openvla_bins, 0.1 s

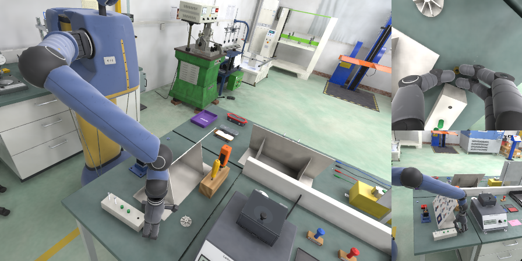R -171 392 831, -16 81 57, -9 56 -82, 4, tips 0 -15 159, 15 14 160, -15 9 159. Base. Camera 826, 15 -81 -57

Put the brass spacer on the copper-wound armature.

125 120 116 123 134 128 1 128 128 128 128 128 128 128 128 128 128 128 128
